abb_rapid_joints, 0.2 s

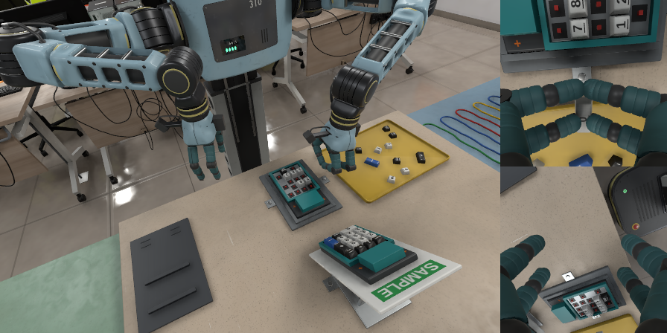R joints 117 64 -117 130 -82 81 88, 369 -215 134, 0 0 -100, -90 43 0, 70, tips 19 -43 131, 19 43 131, -19 43 131, -19 -43 131. L joints 92 31 -106 99 -86 66 -119, 455 55 47, -1 -17 -99, -100 9 0, 0, tips 19 6 109, 19 -7 109, -19 -10 110, -19 10 110. Torso joints 699. Base. Camera 817 -248 543, -67 18 -72, 39 91 -13
T_ROB_R: MoveAbsJ [117.2,63.5,-117.1,130.0,-82.4,80.7,88.4], vmax, fine, tool0;
T_ROB_R: g_MoveTo 69.9;
T_ROB_R: Set_thumb [18.7,-43.3,131.2];
T_ROB_R: Set_index [18.6,42.7,131.4];
T_ROB_R: Set_middle [-18.6,43.1,131.1];
T_ROB_R: Set_ring [-18.6,-43.4,130.9];
T_ROB_L: MoveAbsJ [91.9,31.0,-106.4,99.2,-86.4,65.8,-118.7], vmax, fine, tool0;
T_ROB_L: g_MoveTo 0.0;
T_ROB_L: Set_thumb [18.6,6.3,108.7];
T_ROB_L: Set_index [18.6,-6.8,108.7];
T_ROB_L: Set_middle [-18.6,-9.8,109.6];
T_ROB_L: Set_ring [-18.6,10.2,109.8];
Set_torso [698.8];
Set_base [0.0,0.0,0.0];

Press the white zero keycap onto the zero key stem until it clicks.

T_ROB_R: MoveAbsJ [117.2,63.6,-117.1,130.0,-82.4,80.6,88.4], vmax, fine, tool0;
T_ROB_R: Set_thumb [18.7,-43.9,130.5];
T_ROB_R: Set_index [18.6,43.2,131.1];
T_ROB_R: Set_middle [-18.6,42.8,131.2];
T_ROB_R: Set_ring [-18.6,-43.3,130.9];
T_ROB_L: MoveAbsJ [91.9,26.3,-106.3,101.3,-88.2,65.0,-109.5], vmax, fine, tool0;
T_ROB_L: Set_thumb [18.6,5.0,108.2];
T_ROB_L: Set_index [18.6,-5.4,107.2];
T_ROB_L: Set_middle [-18.6,-6.7,106.9];
T_ROB_L: Set_ring [-18.6,7.1,108.0];
